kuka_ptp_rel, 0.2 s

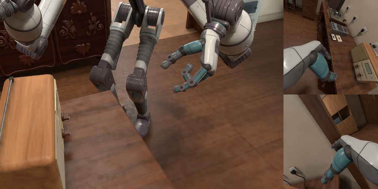R joints 64 20 -18 127 -10 -81 101, 813 -171 969, 81 43 -40, 51 -85 13, 119, tips 21 -14 152, 30 130 154, 6 130 155. L joints 44 46 21 123 61 -86 86, 679 411 908, 38 -74 -55, -69 -62 37, 42, tips 22 -15 153, 22 -100 154, 8 -54 93. Torso joints 273. Camera 1368 550 1364, -76 -25 -60, -34 94 2

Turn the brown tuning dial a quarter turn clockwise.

R: PTP_REL {A1 0.06, A2 -0.01, A3 -0.01, A4 0.01, A5 0.01, A6 -0.05, A7 -0.02}
L: PTP_REL {A1 7.08, A2 -0.33, A3 -8.47, A4 -3.26, A5 1.21, A6 -3.08, A7 2.76}
L: GRIP(28.1)
L: SET_thumb({thumb_x 0.0, thumb_y -5.5, thumb_z 0.0})
L: SET_index({index_x 0.5, index_y 7.2, index_z 0.0})
